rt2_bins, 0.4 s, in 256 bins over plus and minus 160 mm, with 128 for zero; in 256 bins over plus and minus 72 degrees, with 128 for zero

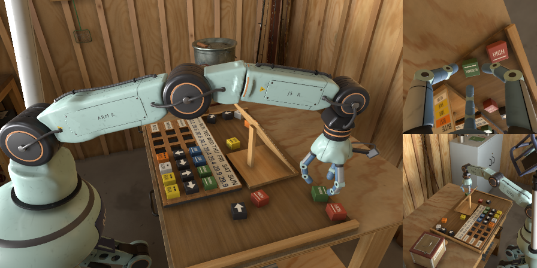R 650 -189 69, 1 1 -100, -91 -40 -1, 52, tips 0 -34 147, 29 17 147, -29 17 147. Base. Camera 200 -645 586, 21 82 -53, 96 -27 -4

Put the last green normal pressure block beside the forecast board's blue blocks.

0 129 129 124 128 128 127 162 128 128 128 128 128 128 128 128 128 128 128 128
